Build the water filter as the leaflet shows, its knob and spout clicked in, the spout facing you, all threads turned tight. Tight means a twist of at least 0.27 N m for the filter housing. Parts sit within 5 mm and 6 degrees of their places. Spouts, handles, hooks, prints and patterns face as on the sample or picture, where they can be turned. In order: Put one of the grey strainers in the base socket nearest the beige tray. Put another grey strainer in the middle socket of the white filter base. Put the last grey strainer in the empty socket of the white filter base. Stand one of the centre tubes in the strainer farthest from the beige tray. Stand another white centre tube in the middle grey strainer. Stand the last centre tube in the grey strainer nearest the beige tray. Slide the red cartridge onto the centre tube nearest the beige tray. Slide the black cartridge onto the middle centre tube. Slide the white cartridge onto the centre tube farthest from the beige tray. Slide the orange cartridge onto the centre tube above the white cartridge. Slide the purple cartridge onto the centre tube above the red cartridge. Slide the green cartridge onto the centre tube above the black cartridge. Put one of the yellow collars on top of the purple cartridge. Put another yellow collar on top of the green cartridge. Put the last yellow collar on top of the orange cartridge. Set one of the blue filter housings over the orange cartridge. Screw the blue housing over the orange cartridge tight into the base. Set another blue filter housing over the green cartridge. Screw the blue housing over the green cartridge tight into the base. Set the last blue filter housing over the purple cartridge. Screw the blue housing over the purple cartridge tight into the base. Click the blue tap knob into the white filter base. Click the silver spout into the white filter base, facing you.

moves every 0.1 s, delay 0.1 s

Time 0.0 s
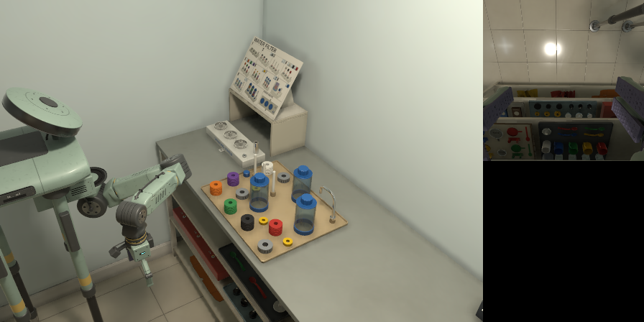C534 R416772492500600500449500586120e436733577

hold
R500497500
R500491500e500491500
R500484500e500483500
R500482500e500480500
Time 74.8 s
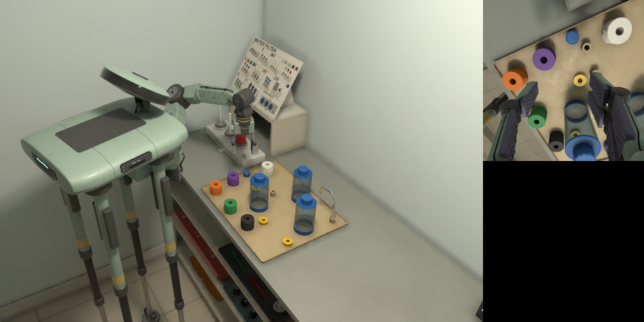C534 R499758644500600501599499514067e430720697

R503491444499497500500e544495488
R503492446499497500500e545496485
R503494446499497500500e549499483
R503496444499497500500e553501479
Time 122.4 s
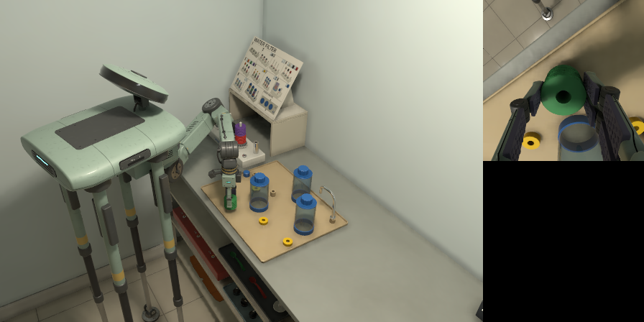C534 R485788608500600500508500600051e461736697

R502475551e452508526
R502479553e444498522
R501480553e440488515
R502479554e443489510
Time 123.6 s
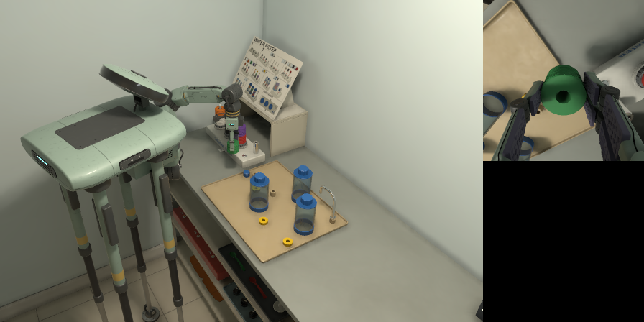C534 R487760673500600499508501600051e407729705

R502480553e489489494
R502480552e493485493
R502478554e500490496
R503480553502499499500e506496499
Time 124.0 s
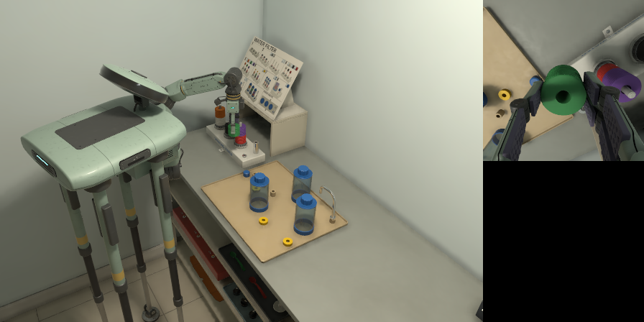C534 R487751695500600499508501600051e405725704

R503482554e509496499
R503486555503500499500
R503493555503500499500
R504502555501500500500
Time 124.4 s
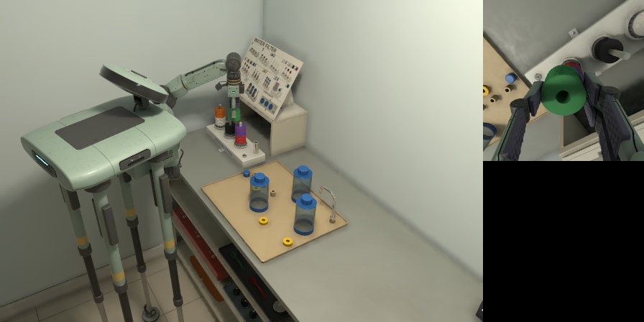C534 R488744717501600501507499600051e409725704

R504509551499500501500e518505504
R503511540e515503503
R503509526e509503502
R502505512e504501501
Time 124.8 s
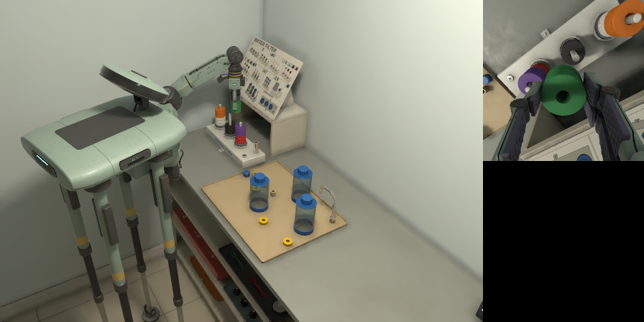C534 R489747736500600499507501600051e414727705

R502502503e501500500
hold
hold
R493502501
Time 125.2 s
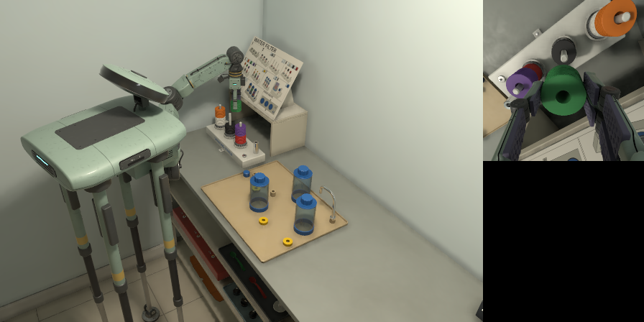C534 R489748738501600500507500600051e415727705

R485504502500500501500
R481507502e480499498
R483510502e479495496
R489512501499500500500e484498497
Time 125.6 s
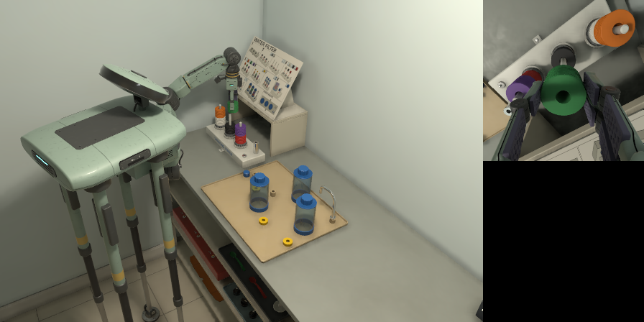C534 R483751739500600500507500600051e407727705

R495513500
R500519500
R501526500
R500532500e491515504
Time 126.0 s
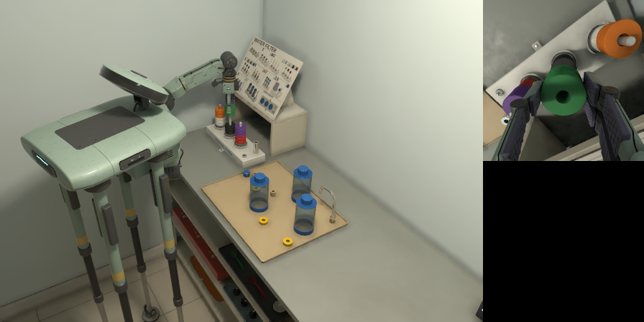C534 R481757739500600500507500600051e404730706

R500531500e491513503
R500523500
R500514499
R500507500
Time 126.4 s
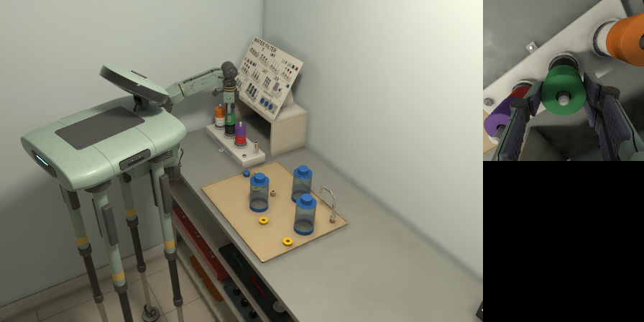C534 R481769739500600500507500600051e402735707

hold
hold
hold
R500501500500500500513
hold
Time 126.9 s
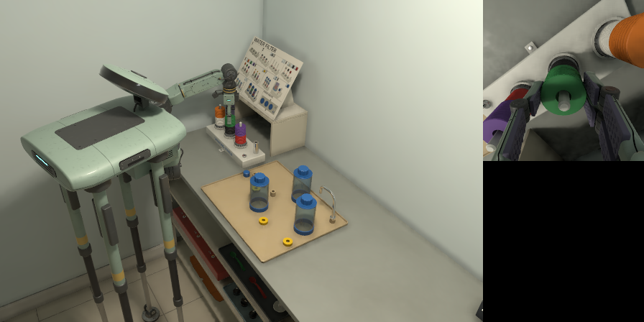C534 R481769739500600500507500600051e401735707

hold
R500498500
R500491500
R500481499
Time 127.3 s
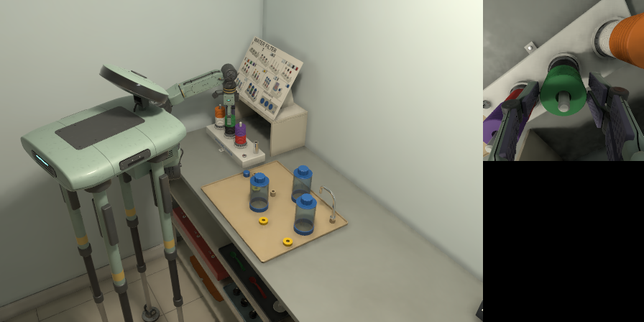C534 R481769739500600500507500600064e402735707

R502466493500499500500
R505456485500497500500e509475492
R509462471500494500500e507475491
R513477459500492500486e503481492
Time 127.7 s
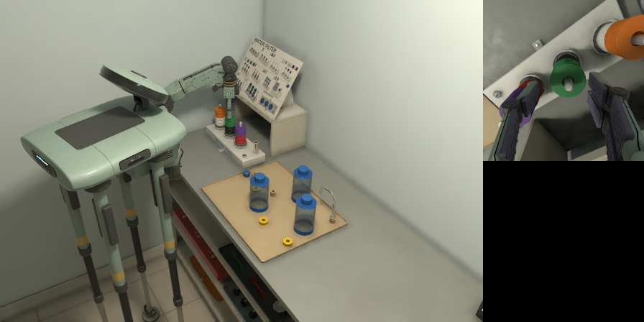C534 R483755735500600500504500600064e405726704

R515491450500490500500e502487494
R517498446500489500500e502489495
R517502442500489500500e504489495
R517506444499489500500e506489495
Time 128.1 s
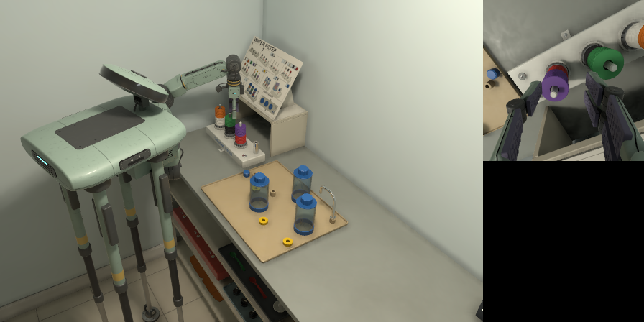C534 R489751714500600501490499600050e406721702

R517514445499489500500e508491496
R516521446499489500500e513502503
R515526449499490500500e517511508
R515529451499490499500e519512508
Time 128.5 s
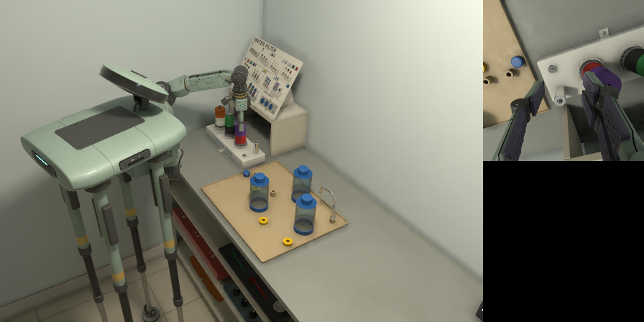C534 R496757691499600501475499597050e411720702

R515531452499491499500e524516509
R515531450499491500500e527513507
R515531451499490500500e532515506
R515530453499490500500e534514504
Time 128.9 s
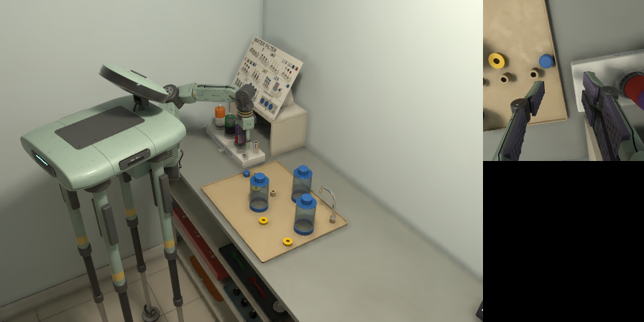C534 R502770671500600501462499592050e422725705

R515530453499491500500e536511501
R515530452500491500500e542516500
R514529454500490499500e541515497
R513528456500491499500e538508493
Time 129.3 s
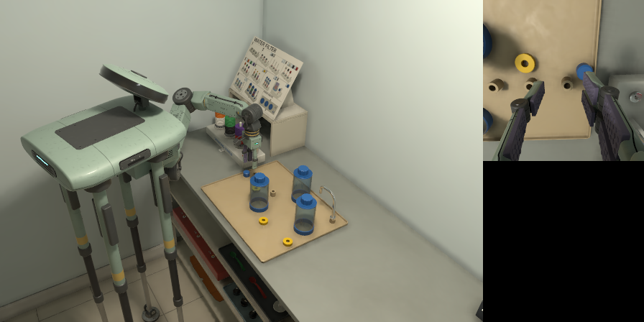C534 R508782651499600501449499586050e439731704

R510521466499493499500e528501492
R507514477499495500500
R503507490
R501502497
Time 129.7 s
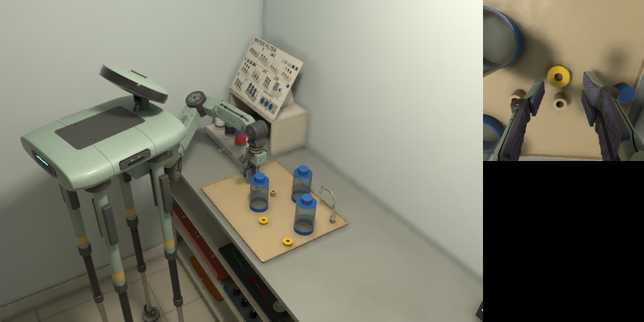C534 R512790638499600500441499581050e448731701

R500500500
hold
hold
R500504500
R500509500
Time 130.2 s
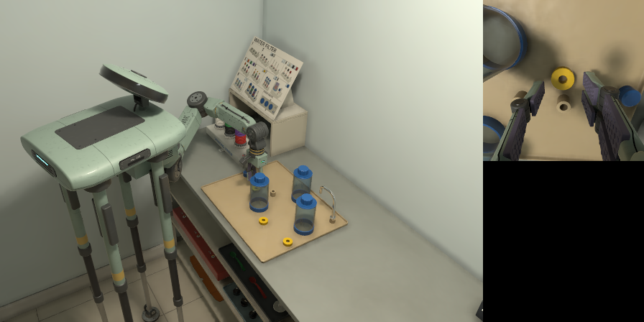C534 R512791638500600500441500581050e448732702

R500517499
R501522499500500499500
R501520500
R500513501500500500479
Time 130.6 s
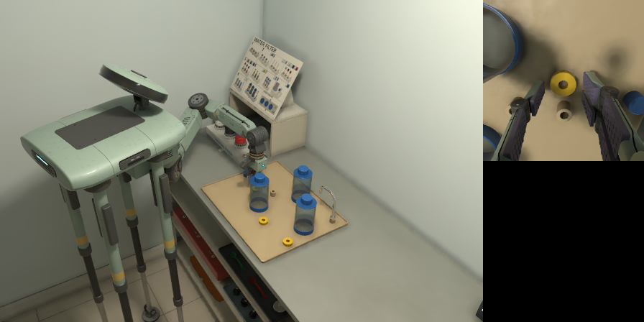C534 R512798638500600500441500581050e449736703

R500506500
R500503500
R500501500
hold
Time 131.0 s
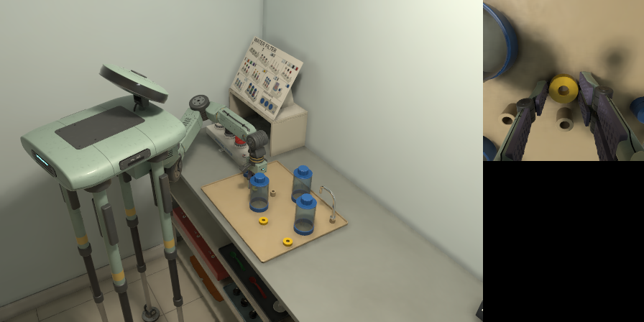C534 R512801638500600500441500581036e449736703

hold
hold
hold
R500492501e498493498
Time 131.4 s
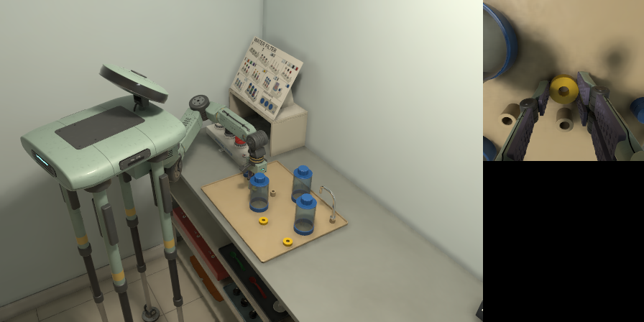C534 R512801638500600500441500581035e449736703

R500482503
R499469512
R497461522
R495461535500500500500
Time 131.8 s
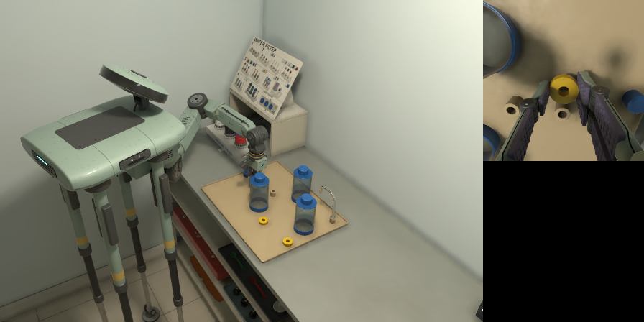C534 R512789643500600500441500581035e444732703

R494466542e469493506
R493470547e468495506
R493471549e471496504
R493472549e474497503
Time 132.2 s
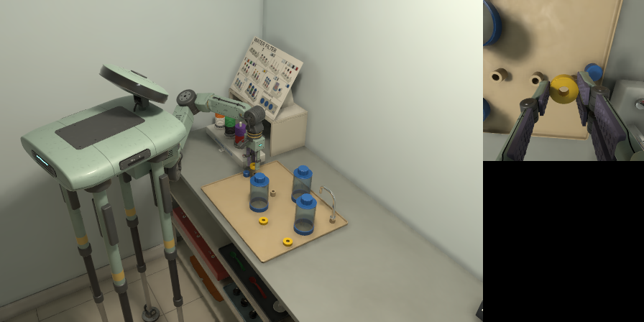C534 R509777659500600500441501581035e431730706

R493472549
R493472550
R493473549
R494472548
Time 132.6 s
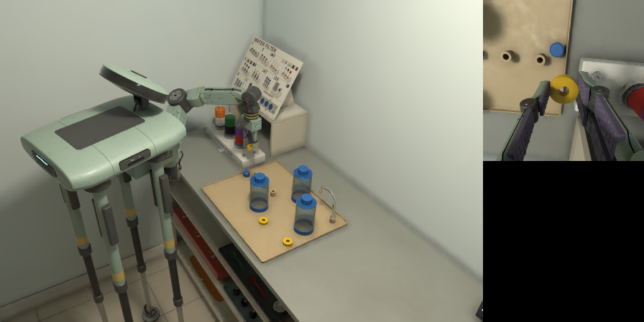C534 R506766679500600499442501581035e423730706

R494472549e490493498
R493475550e492492497
R493479552e495495498
R493487552e498500500
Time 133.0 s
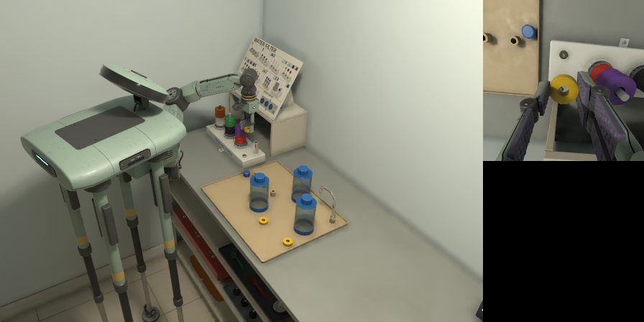C534 R503755700500600499442501581035e420728706

R494494550e499502501
R495500539e499502501
R497503527
R499503513
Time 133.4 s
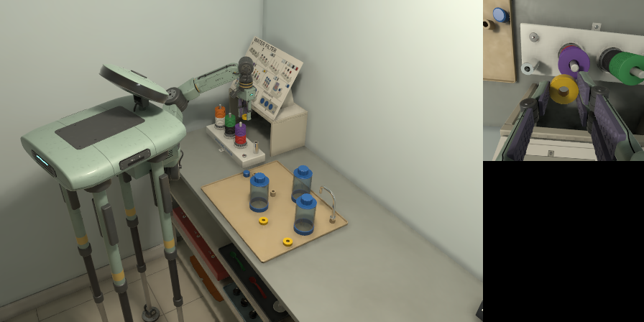C534 R501752718500600499442501581035e420729706

hold
hold
hold
R494502495
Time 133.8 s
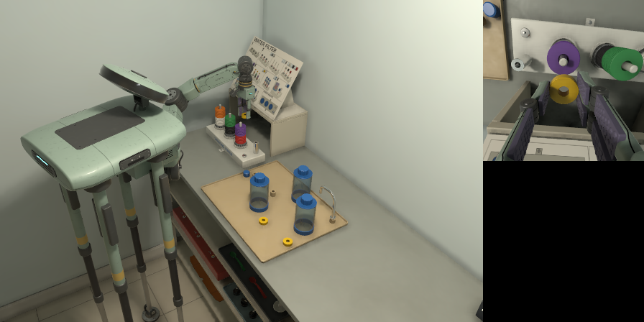C534 R501753720500600500442500581035e420729706

R488505491e483495498
R485508489e477491496
R487509490e481494497
R492511493e488501500
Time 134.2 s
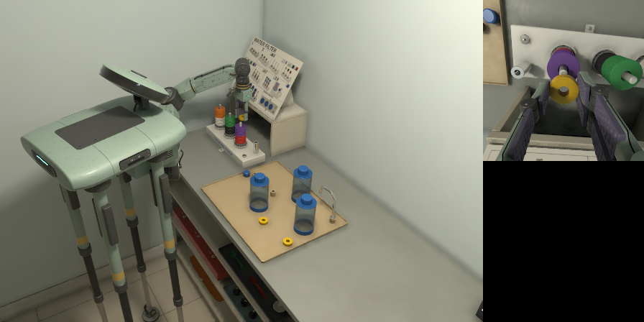C534 R496755717500600501441500581035e412727705

R497511498
R500512500
R501513500
R501511499
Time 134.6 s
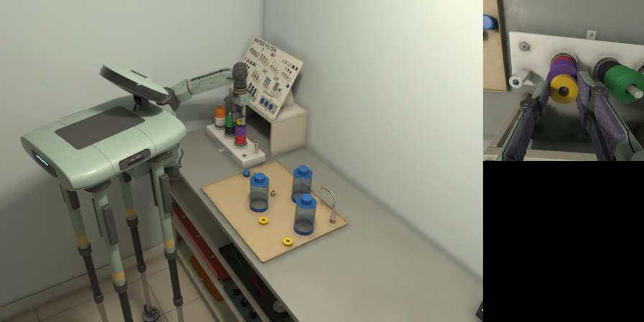C534 R495761715500600500442500581035e410729706

R500508500
R500505500
hold
hold
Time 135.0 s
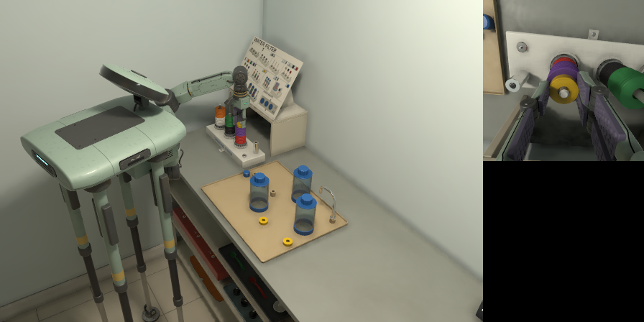C534 R495763715500600500442500581035e410731707

R500502500500500500513
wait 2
R500500500
R500493500
R501484498
R503473490500502500500e507484494
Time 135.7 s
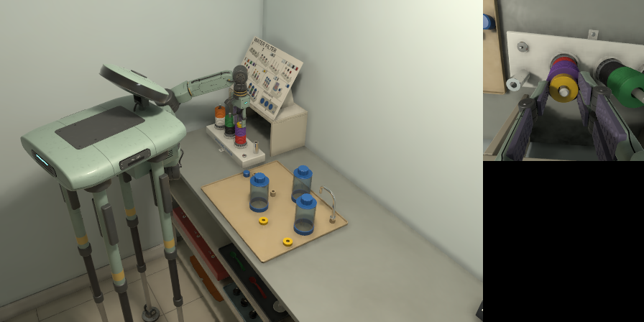C534 R495760715500600500441500581045e410730706

R506467478500505500500e510480492
R509476464500508500500e511484493
R510489454500510500500e511491496
R510499448500511500500e512495498
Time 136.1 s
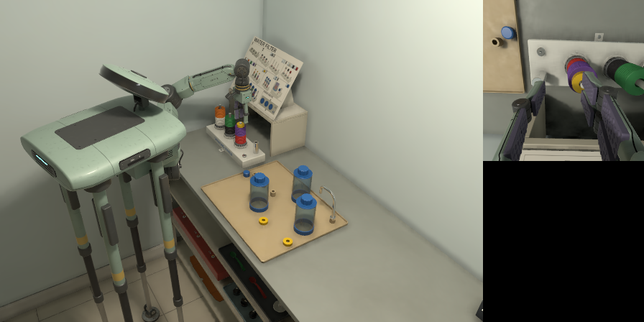C534 R498750702500600500450500587048e414723704

R510500445500512500500e514495498
R509501445499512500503e516494497
R509501444499512500500
R508501444499512500500
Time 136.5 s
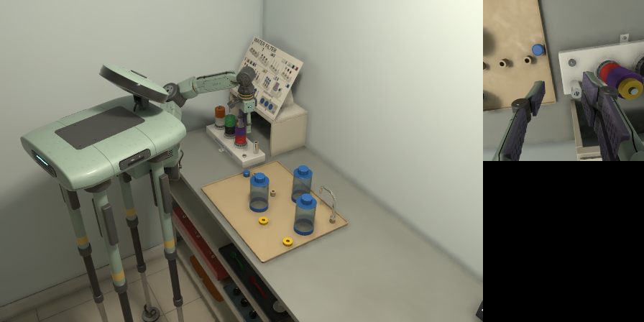C534 R502751679500600501465500594051e421721702

R507501444499511500500
R506501443499512500500e524491492
R506501444500512500500e525489490
R506501445500511500500e534498492
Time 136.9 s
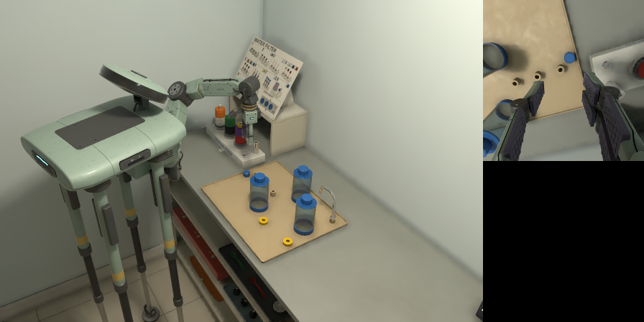C534 R505751656500600501482499598051e431717699

R507501445499511500500e542505493
R508501444499512500500
R509501445499512500500e545501484
R509501445499512500500e548505481
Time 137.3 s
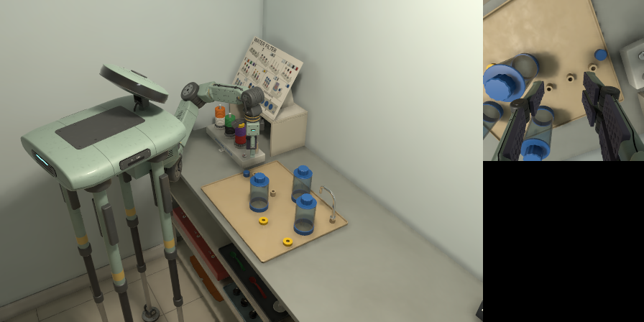C534 R508751633500600501498499600051e448717694

R510501445499512500500
R511501446499511500500
R512500445499511500500e548505468
R515502447500511500500e547508466
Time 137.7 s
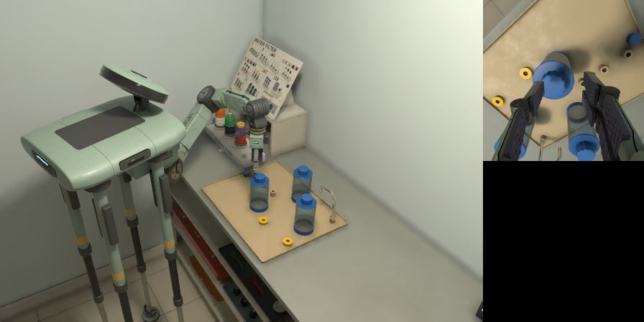C534 R512751610500600500515500599051e468718683

R517506448500512499500
R517512449499511499500
R518519452499511499500
R520528457499510500500
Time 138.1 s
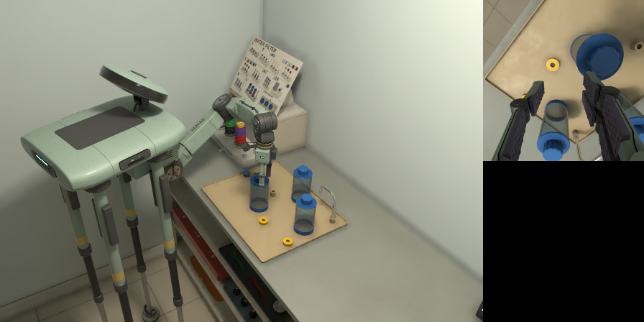C534 R519756589500600500531500595051e483720667

R520534461500509500500e525513471
R520538463499509499500e523514472
R521539464499509499500
R523538466499508499500
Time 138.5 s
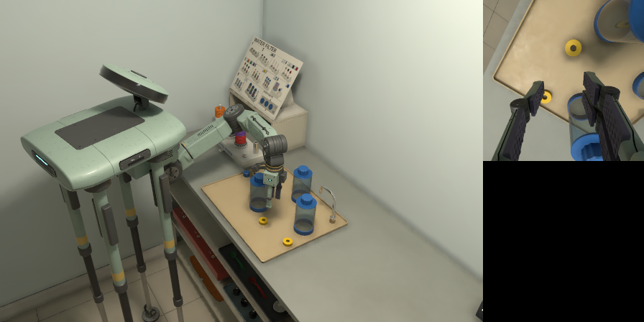C534 R527771573499600500543500590051e494727654

R524538467499508499500
R525537469500508499500e517520470
R524535472500508499500e513517472
R520527479499506499500
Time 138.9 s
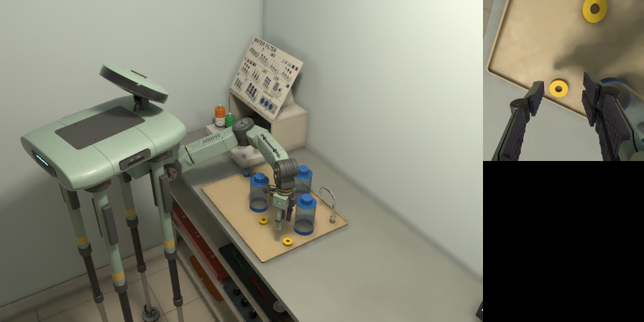C534 R537786559499600501553500585051e502735641

R514518487499504499500
R507508495
hold
R501500501
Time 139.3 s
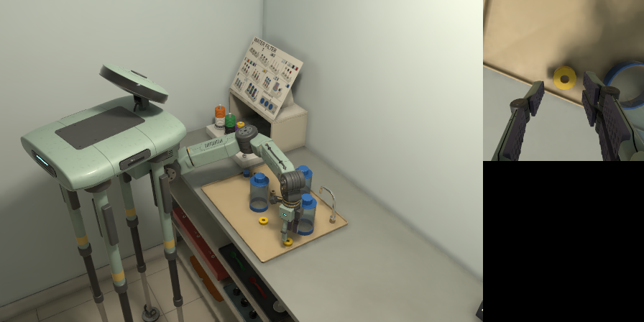C534 R541791555500600500556500583051e503738637

hold
hold
R500504501
R500510501
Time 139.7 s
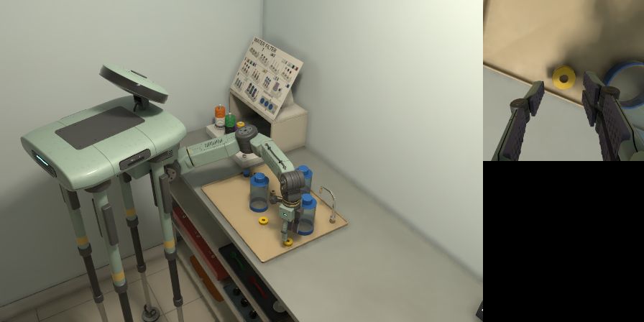C534 R541791556500600500556500583051e503738638

R500517501
R500522501
R500519501
R500513500500500500478
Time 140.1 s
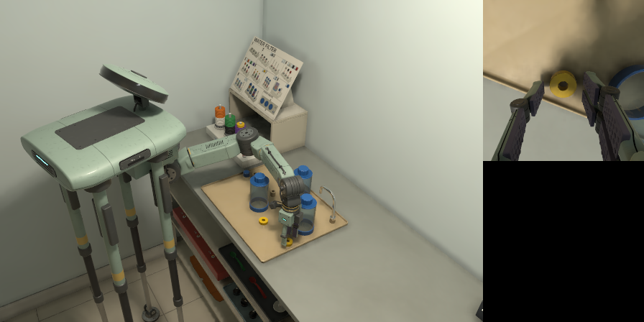C534 R541799556500600500556500583051e504743639

R500506500
R500503500
hold
hold
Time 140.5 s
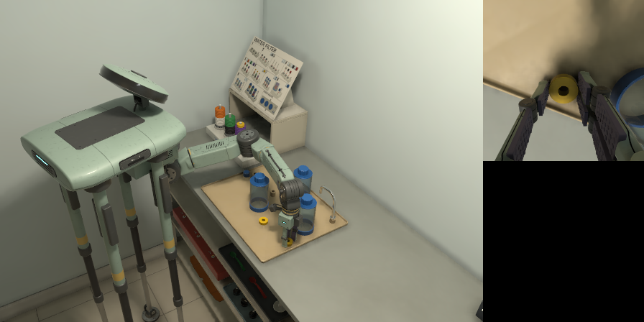C534 R541801556500600500556500583037e504744639

R499492501e498493501
R498482504e496488504
R493468512500500500504e493482511
R488458520e490479518
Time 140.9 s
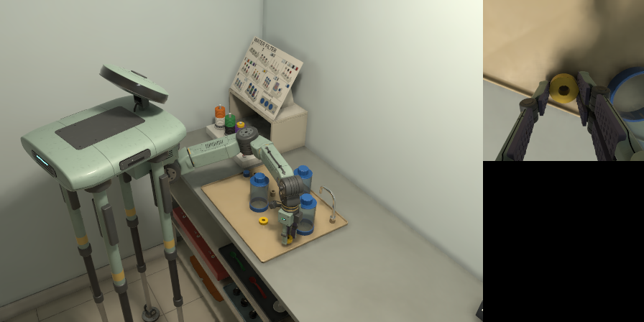C534 R539794558500600500556500583036e503739641

R484453527e486476525
R482455531e484478527
R481455534e482478529
R481457534e481480527
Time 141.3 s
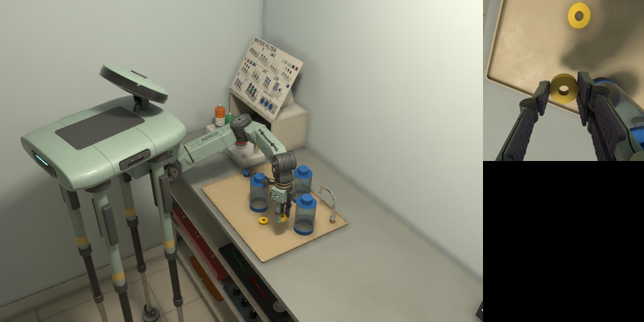C534 R532775570501600499556500583036e496730652

R482457534e480481526
R482457535e479483525
R482458536e478484524
R481460538e477486525
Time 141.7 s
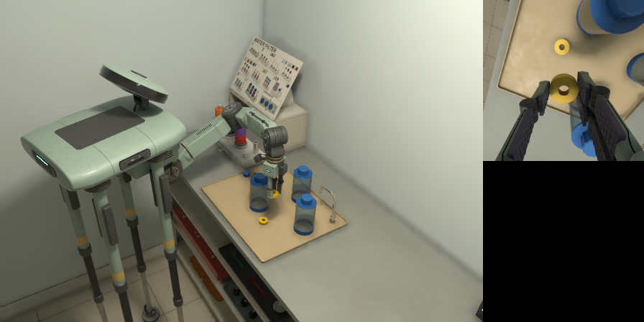C534 R525757585501600499556500583036e487722663

R479468543e475491529
R478476548e472497535
R478488552e470505539
R478497553e469511540
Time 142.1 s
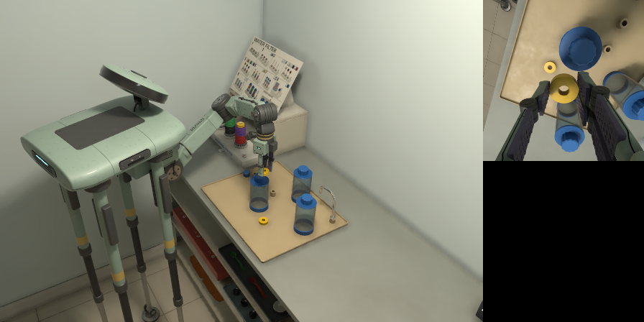C534 R516747604501600499556500583036e476721677

R478502555e468516540
R479503555e460509537
R480503555e452504535
R481503555e448501530
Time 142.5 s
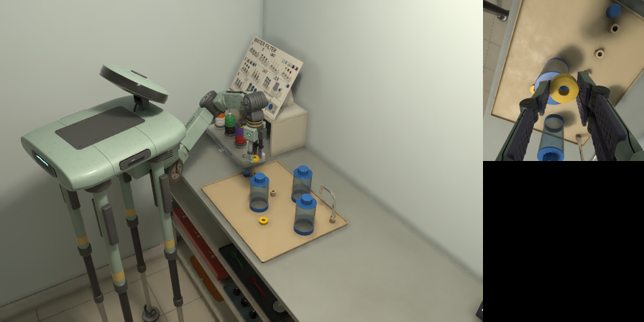C534 R507748626501600500556500583036e459725693

R482503557e446501526
R483503556e444498520
R484502557e447501517
R485502556e450500511
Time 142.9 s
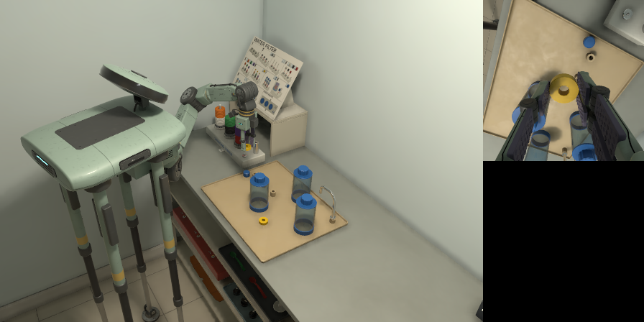C534 R500749650500600499556500583036e436726703

R486503556e455503509
R487503556e457499504
R488502556e462500502
R489502558e464496498
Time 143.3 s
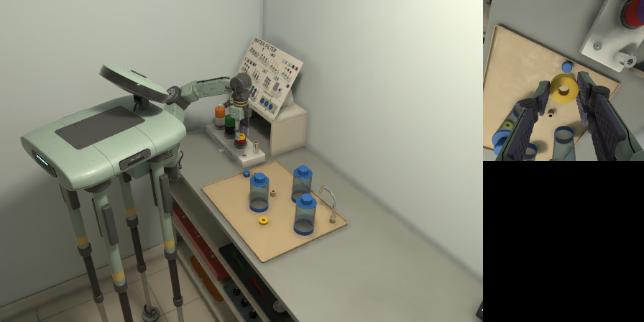C534 R494750673500600499556500583036e418726705

R490503558e472501499
R491503557e476498497
R492503557e481497497
R493502558e488500499
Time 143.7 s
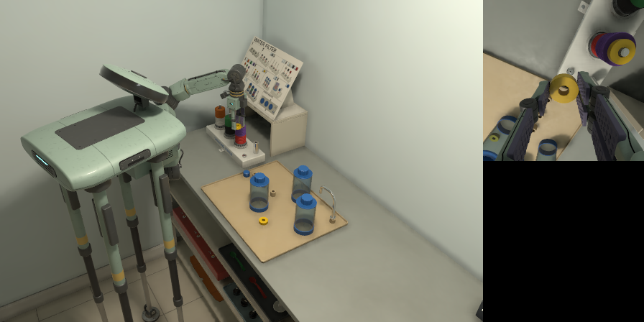C534 R490751698500600499556501583036e407726704

R495502557e496506502
R496503558e501508503
R497503557e507507504
R497503553e510505504
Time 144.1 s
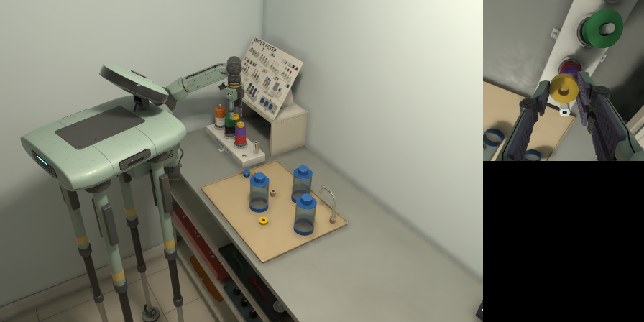C534 R488752722500600499556501583036e407728705

R499502540e508502502
R500502526
R501500513
hold
